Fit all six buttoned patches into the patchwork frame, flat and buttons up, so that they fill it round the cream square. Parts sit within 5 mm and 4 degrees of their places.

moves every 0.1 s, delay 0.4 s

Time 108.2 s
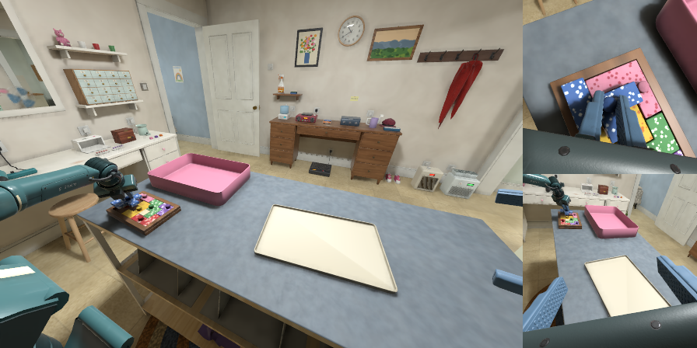C529 R573541287436528572562463569110e625569188 L366604393473583549588500548016e382546292

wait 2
L500500500
L500501500
L500503500
L500504500
L500504500
L500504500
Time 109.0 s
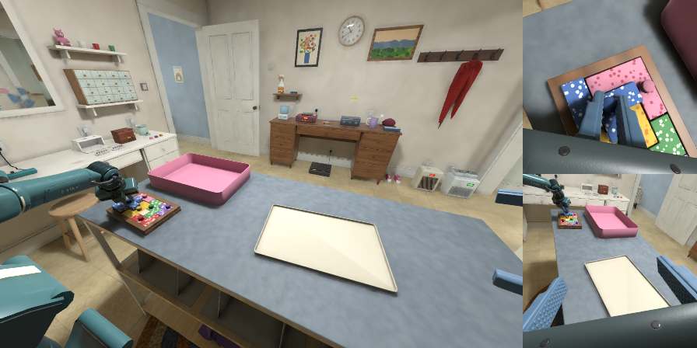C529 R573541287436528572562463569110e625569188 L366608393473583549588500548016e382546293

hold
L500501500
hold
hold
L500502500
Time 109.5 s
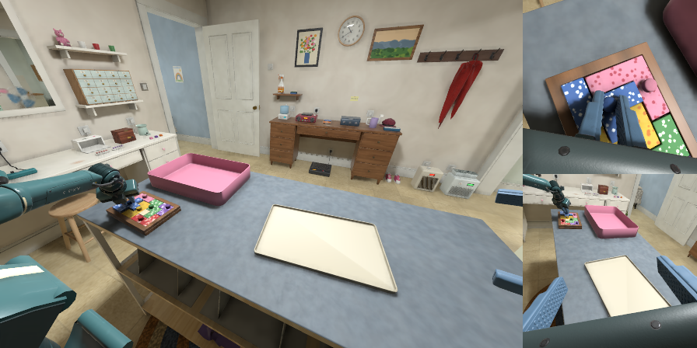C529 R573541287436528572562463569110e625569188 L366610393473583549588500548016e382546293

L500505500
hold
L500502499500500500510
L500501500
hold
hold
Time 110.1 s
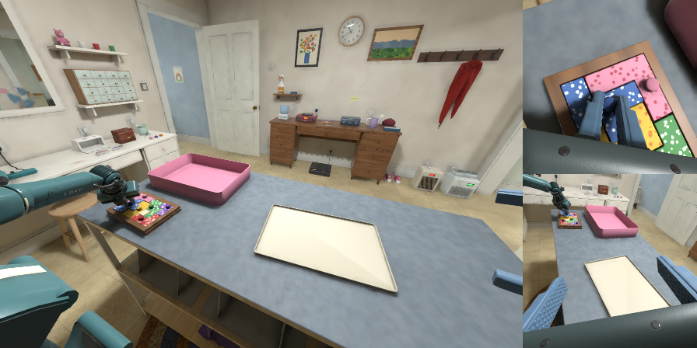C529 R573541287436528572562463569110e625569188 L366611393473583549588500548016e383547294

hold
hold
L500493500
L500484500
L501471498
L502462496500500501540
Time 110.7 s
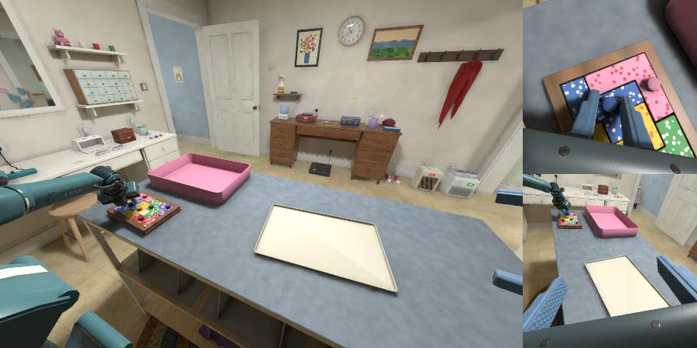C529 R573541287436528572562463569110e625569188 L366612393473583549588500548026e383547294

L508456489500500501540
L512454481500500500540
L514457477
L514465478
L511475483
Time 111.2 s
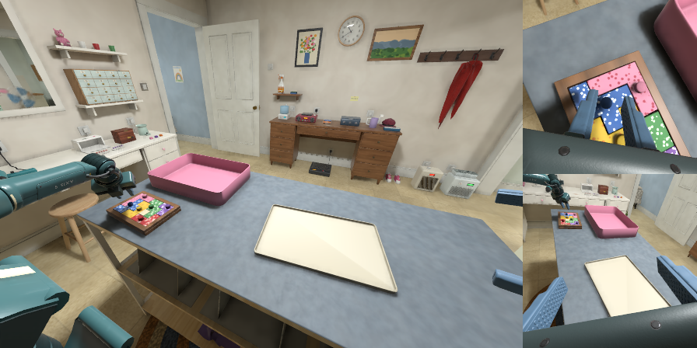C529 R573541287436528572562463569110e625569188 L367599392473583549588500548034e381546291

L507484489
L504492494
hold
hold
hold
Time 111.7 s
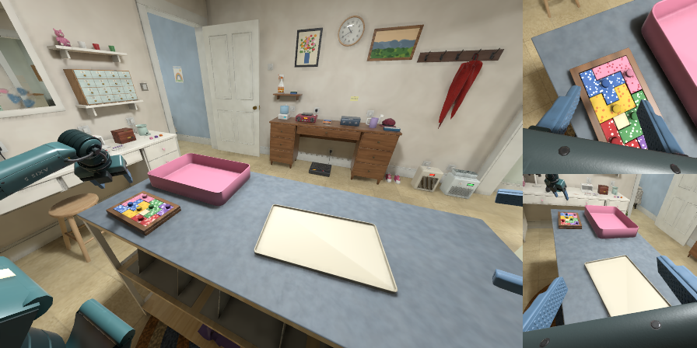C529 R573541287436528572562463569110e625569188 L373580381473583549588500548070e377547281

hold
hold
hold
hold
hold
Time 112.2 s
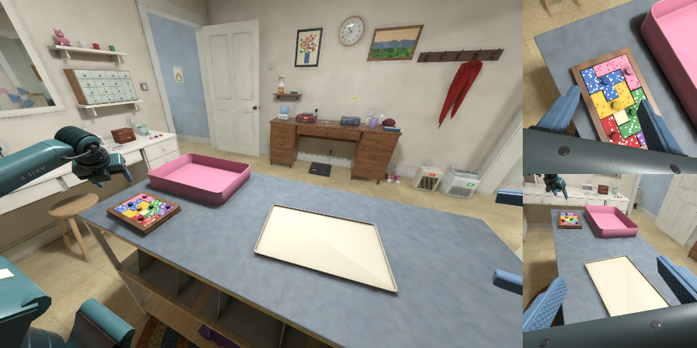C529 R573541287436528572562463569110e625569188 L374579380473583549588500548070e377547280

hold
hold
hold
hold
hold
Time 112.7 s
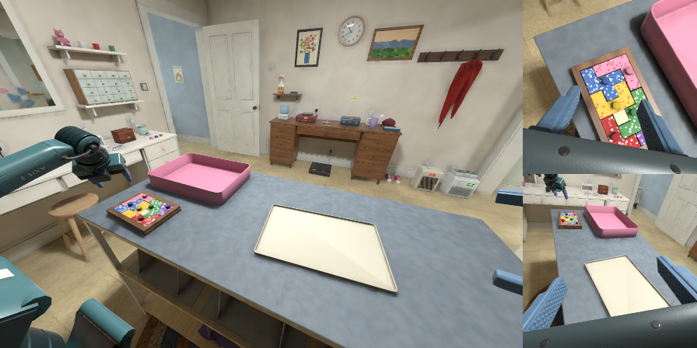C529 R573541287436528572562463569110e625569188 L374579380473583549588500548070e377547280

done
